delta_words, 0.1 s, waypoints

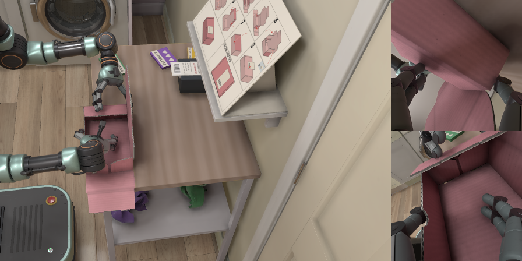R -215 1129 902, -10 59 80, 96 26 -8, 83, tips 0 -51 146, 12 49 147, -12 48 147. L -168 1088 997, 20 43 -88, 79 47 40, 105, tips 0 63 145, 12 -59 147, -12 -60 147. Base. Camera 1967, 8 76 64, 99 -10 0

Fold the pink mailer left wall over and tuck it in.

R left 2 down 16 near 1 tipnear 1 tipleft 3 open 4t500508500i500500500m500523497 L left 1 down 6 near 2 tipaway 2 ccw 1 tipright 1 close 3t500497501i500499500m500499501 B499499500
